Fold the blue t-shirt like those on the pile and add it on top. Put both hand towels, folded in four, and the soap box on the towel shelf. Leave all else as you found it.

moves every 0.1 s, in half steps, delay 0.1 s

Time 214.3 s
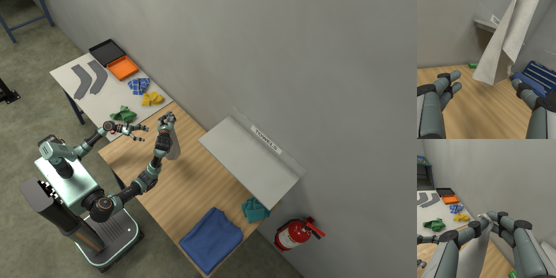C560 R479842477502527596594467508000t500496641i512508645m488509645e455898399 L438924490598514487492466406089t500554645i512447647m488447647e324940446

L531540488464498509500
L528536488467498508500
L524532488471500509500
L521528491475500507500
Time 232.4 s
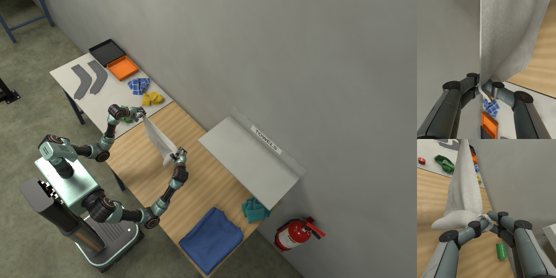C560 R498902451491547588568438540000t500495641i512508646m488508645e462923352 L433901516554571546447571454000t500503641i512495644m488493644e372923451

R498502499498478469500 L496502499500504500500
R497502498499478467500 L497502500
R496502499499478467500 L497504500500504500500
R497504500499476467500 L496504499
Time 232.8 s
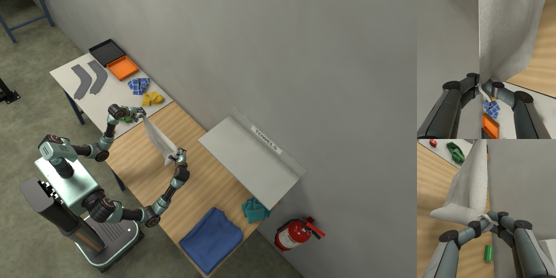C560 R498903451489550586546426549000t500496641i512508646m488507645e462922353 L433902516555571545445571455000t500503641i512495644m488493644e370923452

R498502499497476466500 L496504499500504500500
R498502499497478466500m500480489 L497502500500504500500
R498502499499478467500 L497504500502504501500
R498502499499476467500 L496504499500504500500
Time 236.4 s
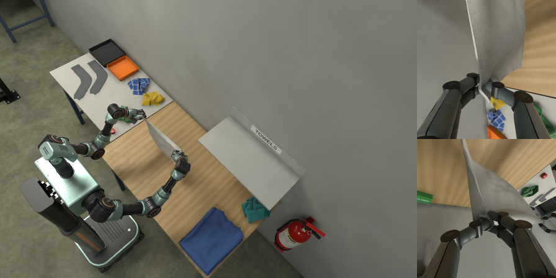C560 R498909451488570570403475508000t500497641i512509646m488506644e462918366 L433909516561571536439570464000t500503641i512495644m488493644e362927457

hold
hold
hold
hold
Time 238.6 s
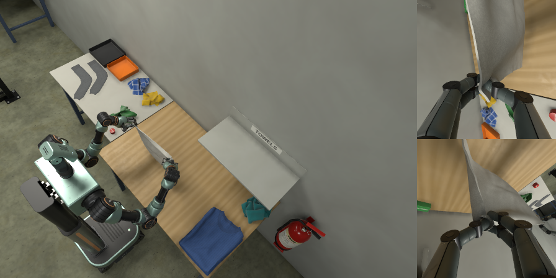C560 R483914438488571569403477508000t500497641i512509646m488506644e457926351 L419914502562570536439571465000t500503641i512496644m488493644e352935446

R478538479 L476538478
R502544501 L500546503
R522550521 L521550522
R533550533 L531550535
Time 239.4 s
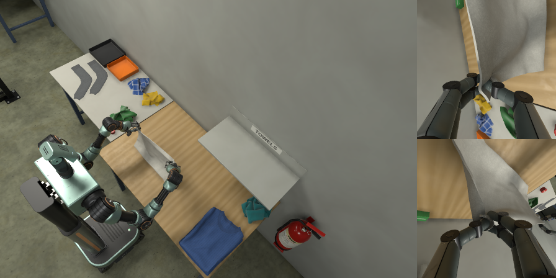C560 R490933444487571569403476507000t500497641i512509646m488506644e450931352 L425933508561571535439571465000t500503641i512496644m488493644e345939440

R537538534 L537538537
R533538533 L534540535
R532540531 L531540532
R527538527 L528536530
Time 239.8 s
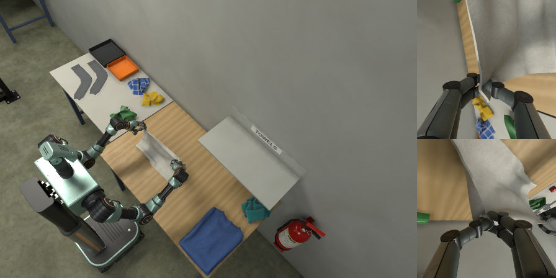C560 R496941451487571569403476507000t500497641i512509646m488506644e451929358 L432941515561571535439571465000t500503641i512496644m488493644e347937443

R527536524 L526536529
R525534523 L526534526
R522532521 L522532524
R520530520 L522530521
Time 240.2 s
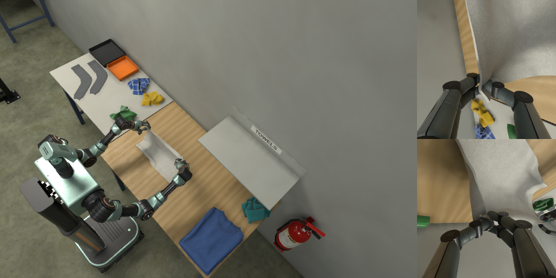C560 R502949457487571569403476507000t500497641i512509646m488506644e452927364 L438950521561571535439571465000t500503641i512496644m488493644e349936446

R519528518 L518528520
R518528516 L517528517
R517526514 L516526516
R515524513 L516524516
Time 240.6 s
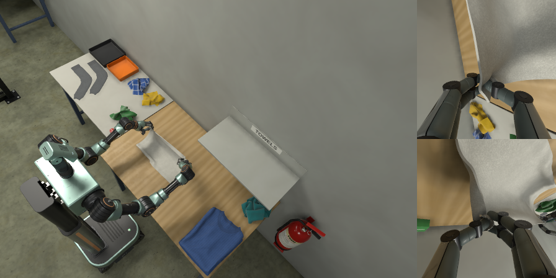C560 R507956461487571569403476507000t500497641i512509646m488506644e454924368 L442956525561571535439571465000t500503641i512496644m488493644e351935449

R513520512 L512522514
R508512506 L507512507
R502502501
hold
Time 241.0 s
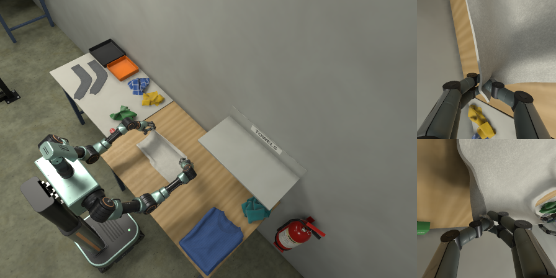C560 R509960464488571569403476507000t500497641i512509646m488506644e455922371 L445960528562570535439571465000t500503641i512496644m488493644e353933451

hold
hold
hold
R495498494495496496500 L492498494
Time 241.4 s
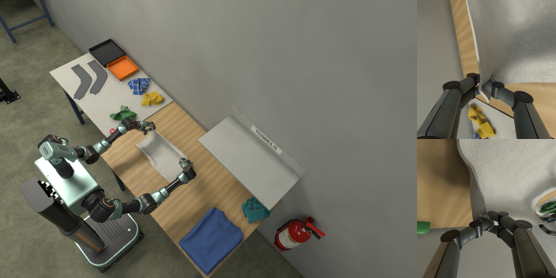C560 R509960464488571569403476507000t500497641i512509646m488506644e455922371 L445960527562570535439571465000t500503641i512496644m488493644e353933451

R490496490490492493500 L483498486
R485496487489492492500 L478500482
R484496484487492491500 L478500482
R486498482485490489500 L477502481
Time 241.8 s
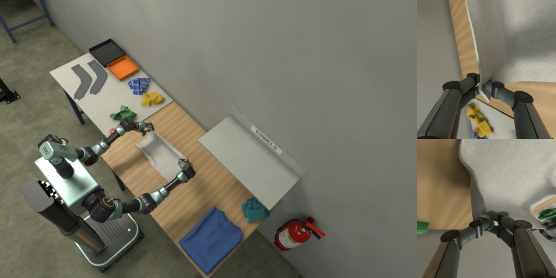C560 R507960462488576564402481504000t500497641i512509646m488506644e454922372 L442961525562570535439571465000t500503641i512496644m488493644e351935449

R484500481485490489500 L475502480
R482502477483488490500 L473506476
R480504476479486488500 L470508473500500503500
R479504475479486485500 L470508473499500504500
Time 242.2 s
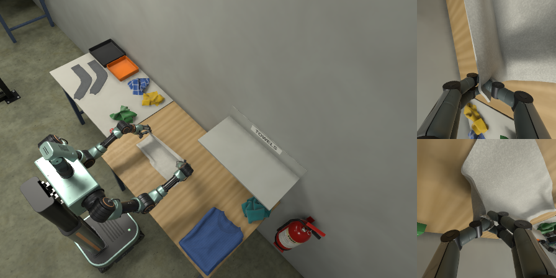C560 R504961457489584554401489498000t500497641i512509646m488506644e452924372 L437962520561570535439571465000t500503641i512496644m488493644e347937444

R475506472478486486500 L469510475496498505500
R475508470475490494500 L468514472496496505500
R476512468472496502500 L467520471497496508500
R476516468469500505500 L470522473497496508500
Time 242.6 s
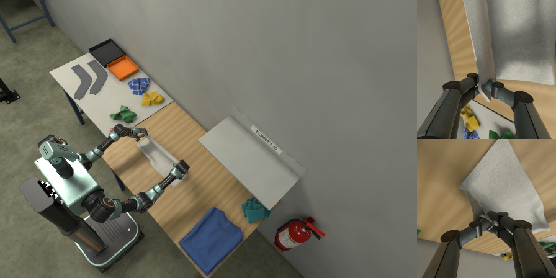C560 R499963452491592539401494491000t500497641i512509646m488506644e448925374 L431965514558573535437568462000t500503641i512495644m488493644e343939438

R477522466468500507500 L470524473497496508500
R479524468473500507500 L472524477498496506500
R481524469475500507500t500522486 L474522481
R484524471 L477522484
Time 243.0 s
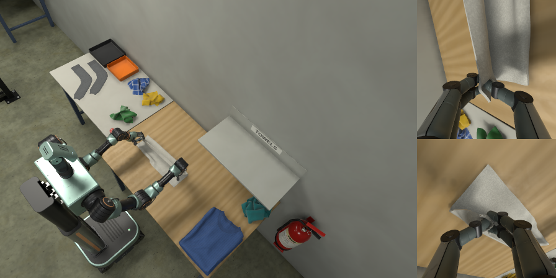C560 R494968445486597519401487492000t500497641i512508646m488506643e447924378 L426970508554576535436564459000t500503641i512495644m488493644e340941432

R485526472493502500500 L479522485
R487528473t500522485 L482520487
R488526479i500475486m500480490 L484520488
R487526481 L487520488
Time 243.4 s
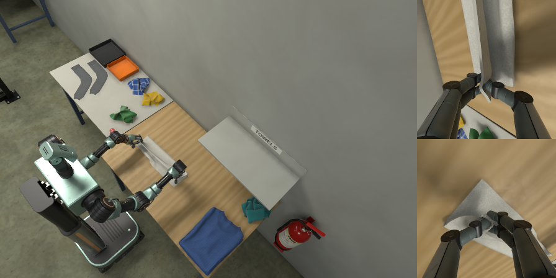C560 R491974440486598515401486494000t500497641i512509646m488506643e444927376 L422975505554577535436564459000t500503641i512495644m488493644e336942428

R490524483 L487518491
R492514487 L492510494
R497504493
hold
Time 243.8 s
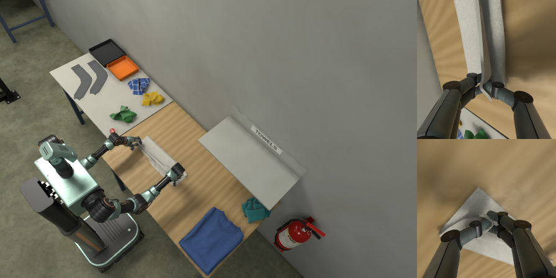C560 R489978437486598515401486494000t500497641i512508646m488506643e442929373 L421978503554576535436564459000t500503641i512495644m488493644e334942426

R501498498500500500500
hold
R500498497
R495504494500494497500 L496502499
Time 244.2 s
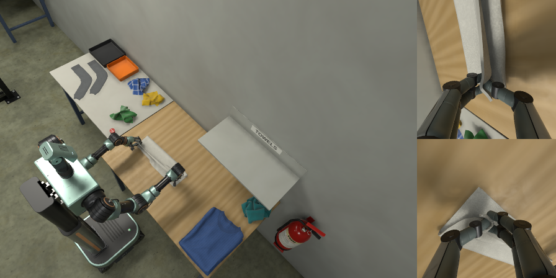C560 R489978437485598515401486493000t500497641i512508646m488506643e442929373 L421978503554577535436564459000t500503641i512495644m488493644e334942426

R490508490501488496500 L494506498
R488510489499484494500 L494508495
R488508489499484494500 L492506494499500502500
R488510489501484496500 L494508495
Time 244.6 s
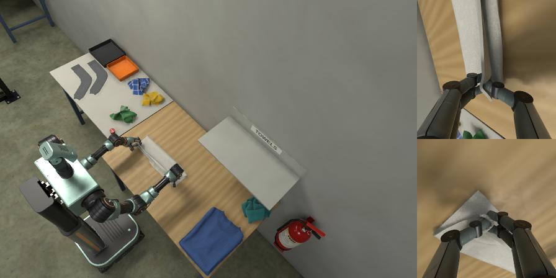C560 R488980436487598514402489485000t500497641i512509647m488505643e440931371 L420980503554577535435564459000t500503641i512495644m488493644e333942425

R490510490500486497500 L494506498498500499500
R495504494500492497500 L497504498
hold
L498498499
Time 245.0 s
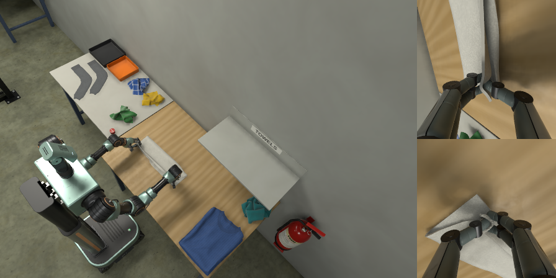C560 R486982434488598513403491477000t500497641i512508647m488505643e438932370 L419981502554577534436564458000t500503641i512495644m488493644e332942425

hold
Rm500481491 Lt500479487i500520489
R498498499t500515491i500482490m500487494 L499496502t500486492i500513493m500514493
Rt500499500i500495497m500499500 L500494503t500501501i500500499m500502500
Rt500486504i500507500m500510503 L503494502t500513504i500489501m500491502
Ri500506500 L503494502t500514505i500489502
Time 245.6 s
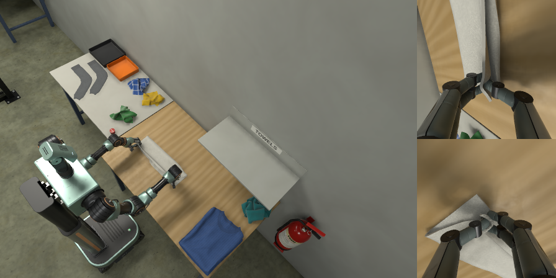C560 R486982434488598513403491477000t500496641i512509647m488505643e437932370 L420981503554577534436564458000t500505641i512493645m488492645e332942425

Rt500479505i500511500m500518504 L504494501t500519504i500486501m500486501
Rt500490502i500506500m500509502 L504494501t500508502i500493501m500494501
Rt500492501i500508500m500509501 L502494501t500507500i500493500m500493500
Rt500498500i500504500m500503500 L502494501m500496500
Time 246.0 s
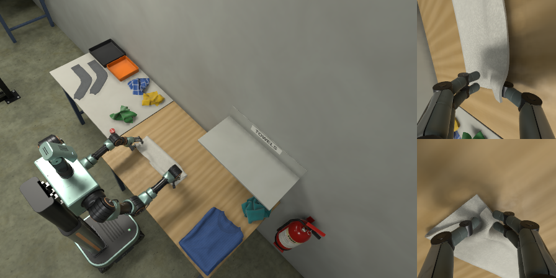C560 R486982434488598513403491477024t500478646i512519647m488520647e437932370 L421980503554577534436564458024t500521646i512480647m488481647e334942426

Rt500496500i500505500m500504500 L502494501t500505500i500495500m500495500
L503494500
hold
L500496500
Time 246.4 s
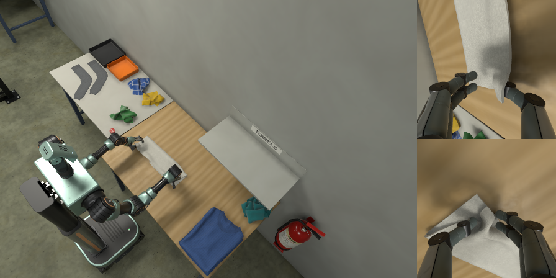C560 R486982434488598513403491477033t500474646i512524647m488524647e437932370 L421979504554577534436564458032t500525646i512476647m488476647e334942427

Ri500501500
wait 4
L501498498
hold
hold
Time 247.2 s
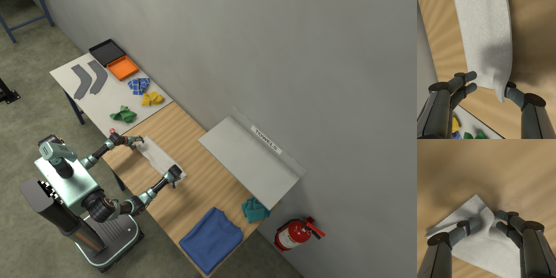C560 R486982434488598513403491477034t500474646i512525647m488525647e437932370 L422979504554577534436564458033t500526646i512475647m488475647e335942427

hold
R498490496t500497500i500503500m500503500 L490498490t500503500i500497500m500497500
R497480493 L482498484
R497472490 L475498480m500497500
R497470488499506502500 L472496477
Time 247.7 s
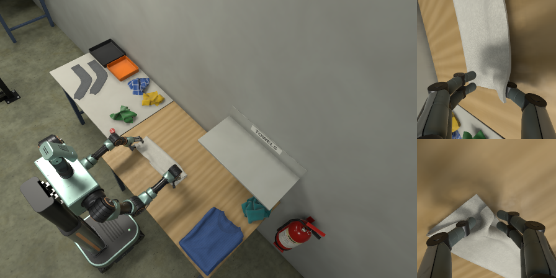C560 R486980434488598513403491477038t500472646i512527647m488526647e437932370 L420979502554577534436564458037t500528646i512473647m488474647e333942425

R498468482498518503500 L471496479
R499466477498530506500 L471492482
R500468473497536508500 L473484486
R501470471497538508500 L474476488
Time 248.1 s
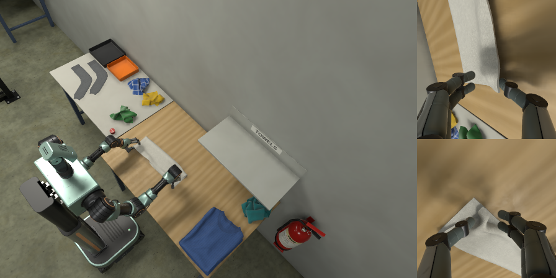C560 R486974430487598513401489489040t500471646i512528647m488527647e438933367 L414978498554577534436564458039t500529646i512472647m488472647e328942421

R503474468495534506500 L473470493
R501480468495530506500 L476468495
R501484471498526506500 L483470500
R502486474499522504500 L486472502
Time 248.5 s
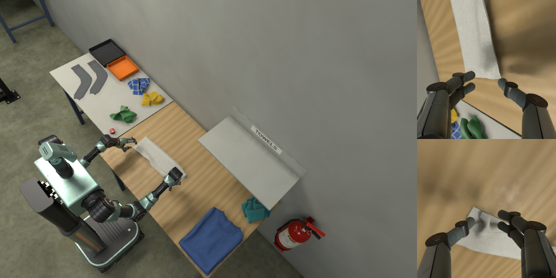C560 R487968423486598514403484517040t500471646i512528647m488527647e441934360 L409972496554577534436564458039t500529646i512472647m488472647e323942420

R502492484 L492482501
R499496494499504502500
hold
hold
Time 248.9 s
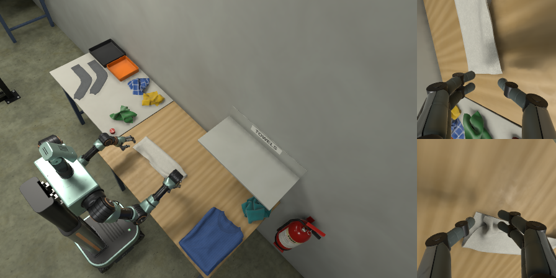C560 R487967421485598515405482524040t500471646i512528647m488527647e442934358 L408969496554577534436564458039t500529646i512472647m488472647e322942421

hold
hold
R497498508498508499500t500510500i500491500m500490500
R496498516497516498500t500513500i500487500m500487500
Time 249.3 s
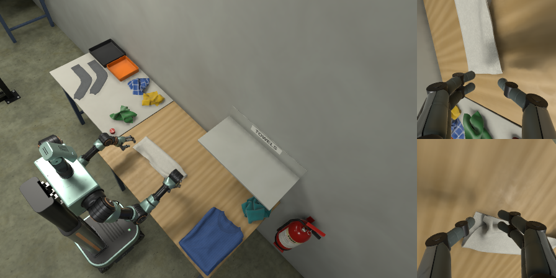C560 R487967421485598514405482525039t500471646i512528647m488527647e442934359 L408969497554577534436564458039t500529646i512472647m488472647e322942421

R494500525494522498500t500513499i500487499m500488499
R493500527494524498500t500510497i500492498m500492497
R493500530492528497500t500503500i500497500m500497500
R495500531492532497500t500508497i500494498m500493498
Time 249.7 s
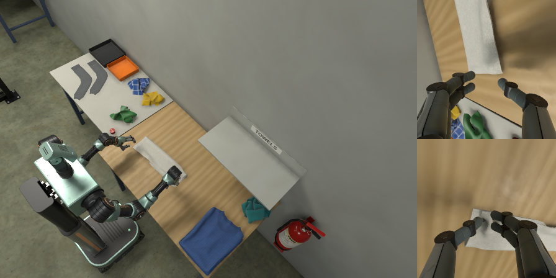C560 R486967426489599512410485541011t500486644i512515646m488514646e439933364 L408969497554577534436564458039t500529646i512472647m488472647e322942421

R493504534491536496500t500516493i500487495m500487495
R494506535491538496500t500498501i500500501m500501501
R493506534491538496500i500504502m500505502
R494508533491538496500
